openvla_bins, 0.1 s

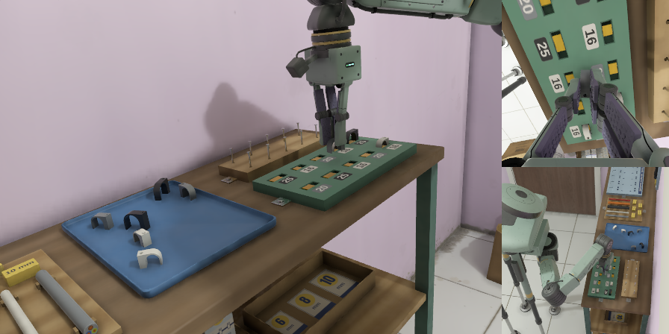R 148 -57 703, 11 94 33, -49 -23 84, 12. Base. Camera 268, -13 -93 -33

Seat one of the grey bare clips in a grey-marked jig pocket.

142 126 133 128 114 123 14 128 128 128
